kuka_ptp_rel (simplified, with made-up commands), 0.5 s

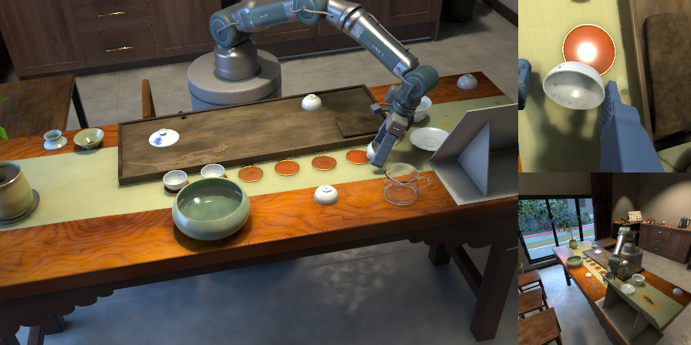R joints -15 60 56 -9 85 -30, 655 127 -1, -32 -24 -92, -73 68 8, 82. Torso joints 47. Base. Camera 1690 -800 977, -70 36 -61, 50 86 -6

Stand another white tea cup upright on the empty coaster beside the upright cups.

PTP_REL {A1 -0.01, A2 -0.12, A3 0.16, A4 -0.01, A5 0.00, A6 0.05}
GRIP(54.7)
